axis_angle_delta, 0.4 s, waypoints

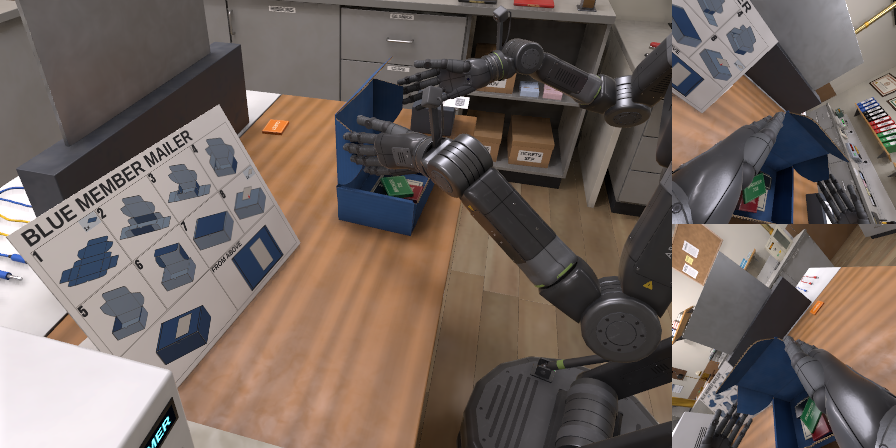R 482 -43 224, 15 98 -9, 93 -17 -32, 29, tips 55 104 74, 27 144 97, 5 153 102, -18 144 98, -40 123 85. L 466 152 223, 29 -95 -9, -89 -31 33, 29, tips 55 -104 74, 27 -144 97, 5 -152 103, -18 -145 97, -40 -123 85. Base. Camera 142 959 637, 40 -70 -59, -87 -49 0

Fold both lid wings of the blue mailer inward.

right position: -1.2 3.1 0.0; rotation: 0.62 0.34 0.71 1.2; gripper: 2.8; index: 0.0 0.0 0.0; middle: -0.1 -0.2 0.2; ring: 0.0 -0.5 0.5
left position: -0.8 -3.1 0.0; rotation: -0.61 0.12 -0.78 0.9; gripper: 2.8; thumb: 0.1 0.0 0.1; index: 0.0 0.0 0.0; middle: 0.0 0.1 0.1; ring: 0.0 0.4 0.4; little: 0.0 0.0 0.0
base: 0.0 0.0 0.0
